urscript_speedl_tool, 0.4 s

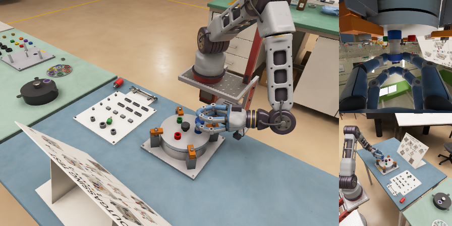R 120 521 602, -95 19 26, -26 0 -96, 26, tips 17 -21 146, 18 21 146, -18 5 145, -18 -4 145. Base. Camera 665, 2 64 77, 100 -2 0

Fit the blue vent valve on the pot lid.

speedl(in_tool([-0.011, 0.001, -0.006, 0.00, -0.18, 0.01]), a=5)
rq_move(232)
set_thumb([0.000, 0.000, 0.000])
set_index([0.000, 0.000, 0.000])
set_middle([0.000, 0.000, 0.000])
set_ring([0.000, 0.000, 0.000])
set_base([0.000, 0.000, 0.000])
